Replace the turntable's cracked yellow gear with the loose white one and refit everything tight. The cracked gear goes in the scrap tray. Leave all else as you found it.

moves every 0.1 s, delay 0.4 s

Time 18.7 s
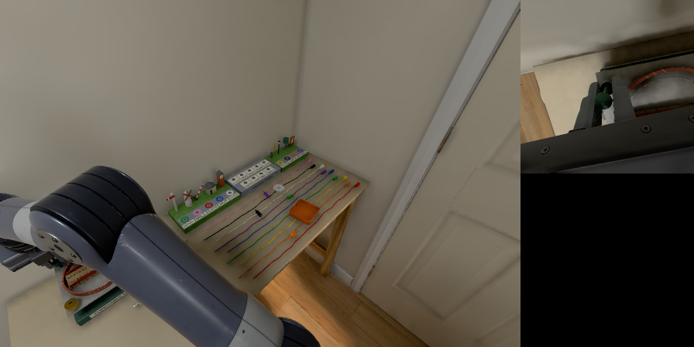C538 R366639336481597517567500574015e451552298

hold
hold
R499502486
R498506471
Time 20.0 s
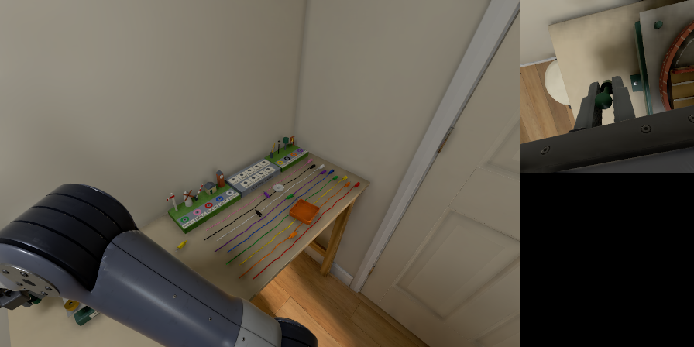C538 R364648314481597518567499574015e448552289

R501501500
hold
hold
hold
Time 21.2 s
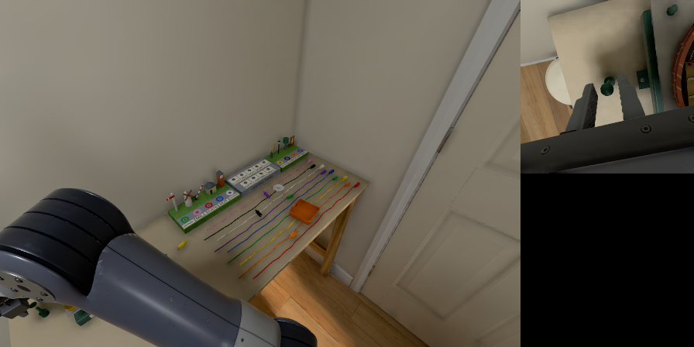C538 R364648313481597518567500574028e448552288

R532489525492549498500
R532494525492548499500
R532497525492548501500
R530498525493548502500
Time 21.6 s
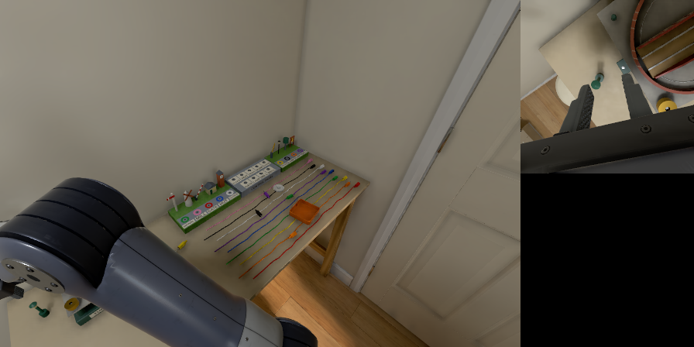C538 R371635318493598517593501536042e452549289

R527499523494544502500
R522500519495536503500
R514500510497520502500
R505500503
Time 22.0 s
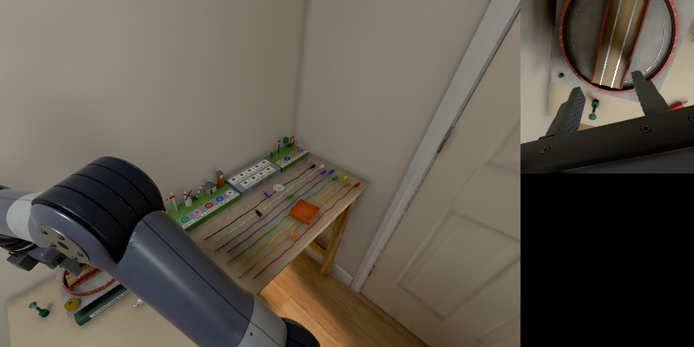C538 R384633329502600507593501464060e457546295

R501500500500501500500
hold
R501499500
hold
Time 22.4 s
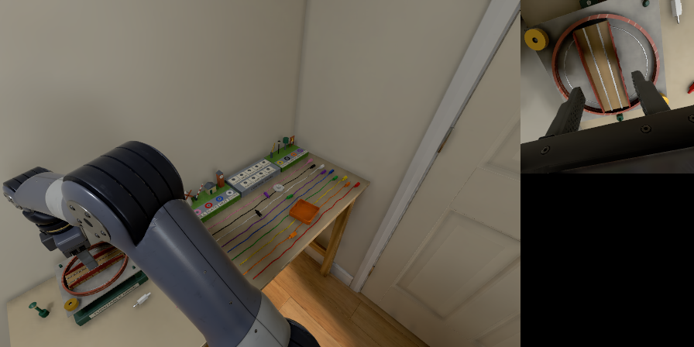C538 R392633335500600500569500428060e462544300

R500503501
R499508502
R500516502
R501521501
R501519500
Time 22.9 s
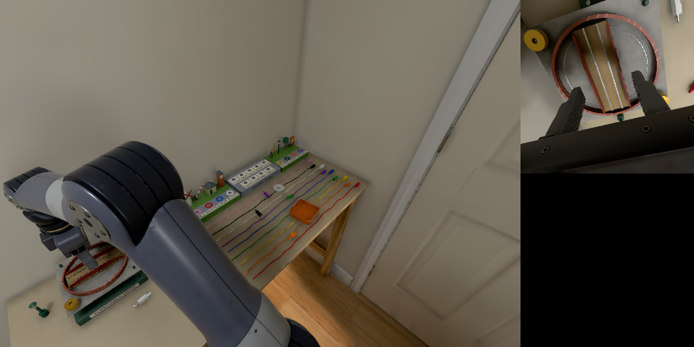C538 R392633335500600500569500427060e462544300

R501512500
R501506500
hold
hold
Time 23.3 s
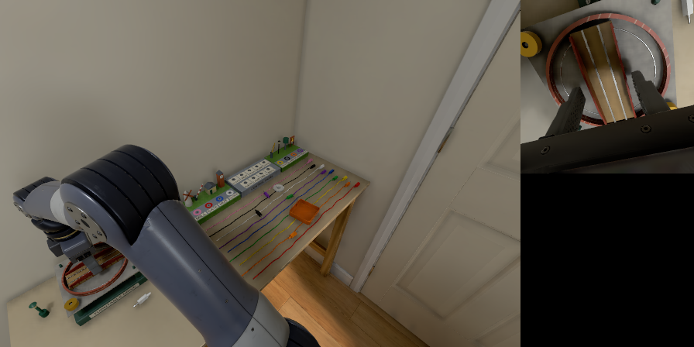C538 R391641336500600500569500428060e460546301

R502499500500501500476
hold
R501499500
hold
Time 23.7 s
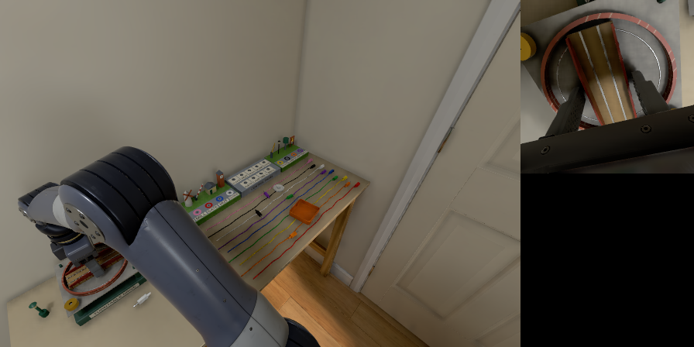C538 R391643336500600500569500428060e459547302

hold
hold
R500486499501498501500
R501474495501494501500
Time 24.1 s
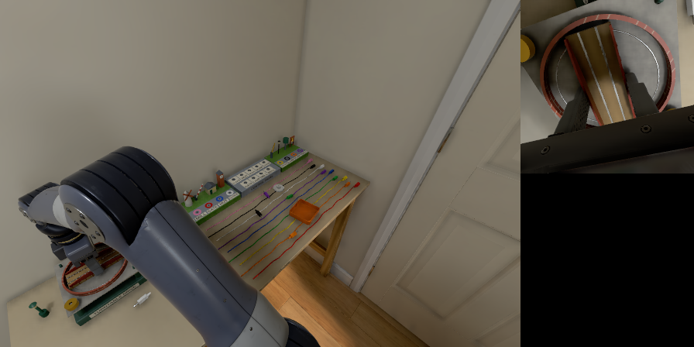C538 R391643336501600500568499427046e459547302

R505473479500485500500
R508480462500477500500
R511489451500473500500
R512496446500471500500
R511501446500470500500
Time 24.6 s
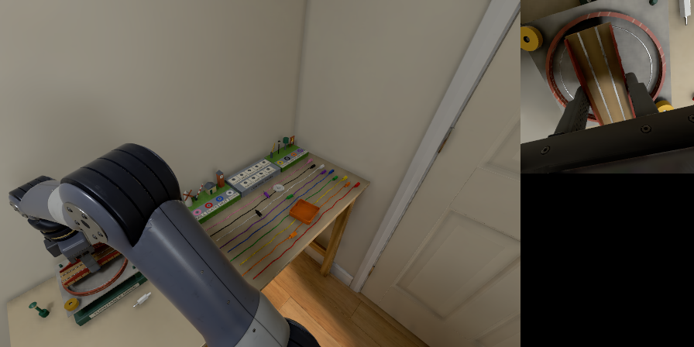C538 R392637334500600501573501432046e461545300

R511504447499470499500
R511508447499471499500
R511511448500471500500
R510513449500471500500
